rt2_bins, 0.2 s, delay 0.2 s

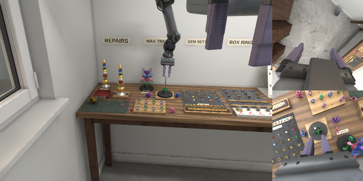R -53 -610 136, 20 35 -92, 87 -49 0, 26. L 291 448 562, 0 0 -100, 0 -100 0, 94. Base. Camera 514 715 628, -23 -89 -39, -97 25 -1

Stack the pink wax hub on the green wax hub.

0 134 158 148 127 128 109 183 128 128 128 128 128 128 0 128 128 128
